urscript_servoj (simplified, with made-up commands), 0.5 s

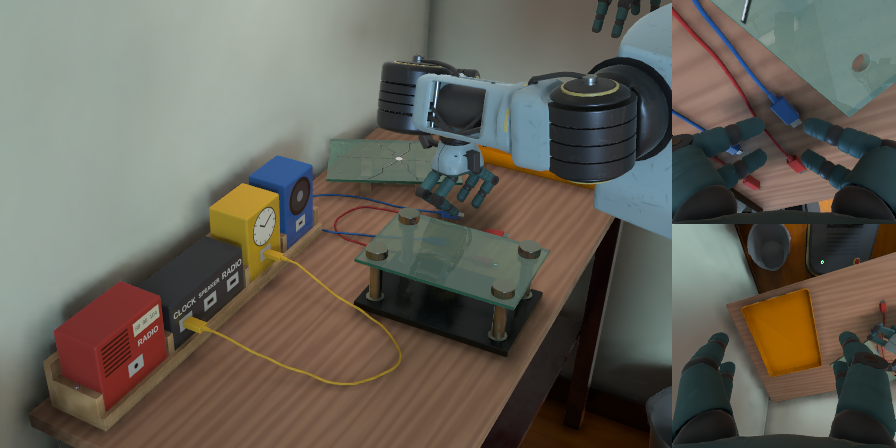R joints 122 89 -99 117 -78 110 120, 363 -393 1078, 0 0 -100, 0 100 0, 112, tips 19 -66 131, 19 66 131, -19 66 131, -19 -66 131. L joints 80 0 -107 68 -86 74 -32, 436 -48 798, -13 2 -99, -18 -98 0, 33, tips 19 24 109, 19 -24 109, -19 -25 109, -19 25 109. Torso joints 686. Base. Camera -352 1058 1599, 60 -61 -52, -71 -70 1
right: servoj([2.1372, 1.5490, -1.7292, 2.0394, -1.3690, 1.9261, 2.0977])
right: rq_move(0)
right: set_thumb([0.019, -0.066, 0.131])
right: set_index([0.019, 0.066, 0.131])
right: set_middle([-0.019, 0.066, 0.131])
right: set_ring([-0.019, -0.066, 0.131])
left: servoj([1.4036, -0.0017, -1.8702, 1.1902, -1.5041, 1.2985, -0.5617])
left: rq_move(180)
left: set_thumb([0.019, 0.024, 0.109])
left: set_index([0.019, -0.024, 0.109])
left: set_middle([-0.019, -0.025, 0.109])
left: set_ring([-0.019, 0.025, 0.109])
set_torso([0.686])
set_base([0.000, 0.000, 0.0000])

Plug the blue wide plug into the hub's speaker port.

left: servoj([1.3573, -0.0261, -1.8922, 1.1347, -1.5244, 1.2628, -0.5827])
left: rq_move(197)
left: set_thumb([0.019, 0.021, 0.108])
left: set_index([0.019, -0.020, 0.107])
left: set_middle([-0.019, -0.020, 0.107])
left: set_ring([-0.019, 0.020, 0.107])
set_base([0.000, 0.000, -0.0003])
